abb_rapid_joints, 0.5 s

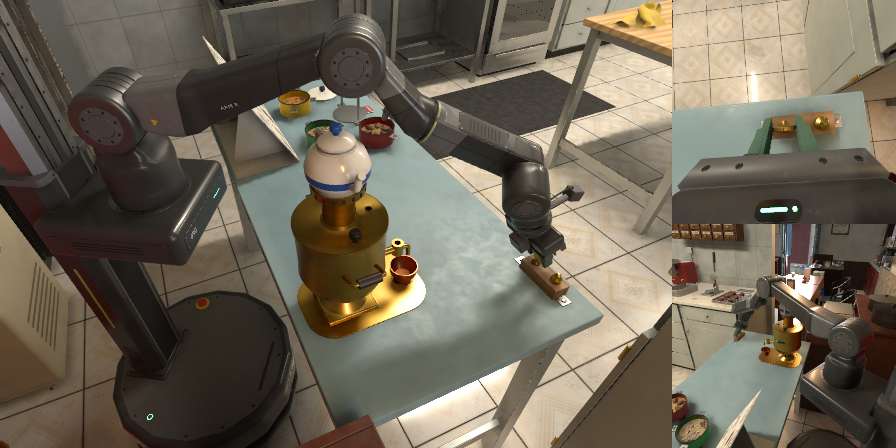R joints -4 84 30 17 43 -37, 872 38 53, 39 23 -89, 51 -86 0, 32. Torso joints 531. Camera 567 -629 722, -14 72 -68, 99 15 -4
MoveAbsJ [-3.9,83.9,30.5,17.4,42.6,-37.4], vmax, fine, tool0;
g_MoveTo 32.2;
Set_torso [530.7];

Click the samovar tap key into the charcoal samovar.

MoveAbsJ [-3.9,81.8,31.7,17.1,43.5,-37.0], vmax, fine, tool0;
g_MoveTo 21.3;
